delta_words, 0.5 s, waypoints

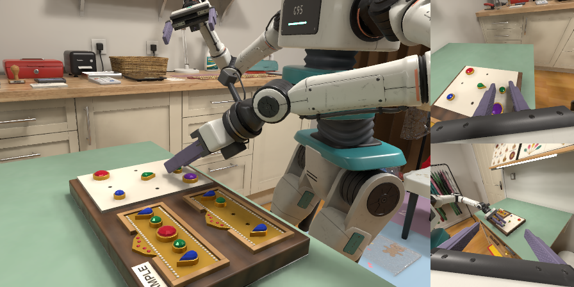R -79 -28 993, 0 39 -92, -95 30 12, 128. L -69 242 643, -66 60 45, 57 0 82, 37. Base. Camera 300, 1 29 96, 100 -3 0

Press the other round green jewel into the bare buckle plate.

R right 0 L down 1 tipaway 0 close 37 B500500500
